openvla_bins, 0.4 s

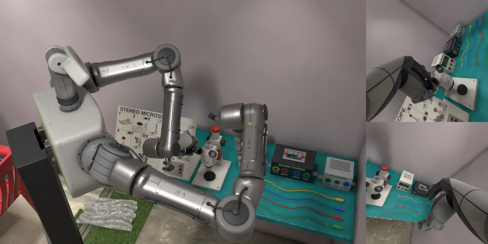R 226 82 1371, 6 78 62, 66 -50 57, 69, tips 12 8 134, 26 94 136, 7 94 135, -11 44 71. L 28 122 1609, 17 36 92, -82 57 -7, 22, tips 15 -30 134, 26 -68 135, 6 -68 136, -11 -47 60. Base. Camera 1362, -7 -78 -62

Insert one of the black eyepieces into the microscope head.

128 128 128 128 128 128 171 128 128 128 128 128 128 128 128 128 128 128 128 178 126 100 161 152 152 18 128 129 128 128 128 128 128 128 128 128 128 128 128 128 128
